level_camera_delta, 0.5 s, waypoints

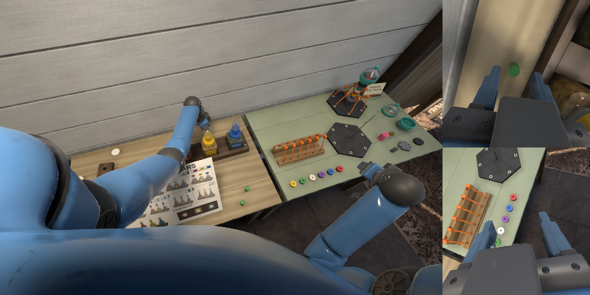R 515 571 235, 46 74 48, 71 1 -70, 68. L -82 809 593, 20 97 11, 48 0 -88, 48. Base. Camera 887, 0 86 51, 100 0 0

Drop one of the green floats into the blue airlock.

R500500500500500500501 L501535502500500498490 B500500500
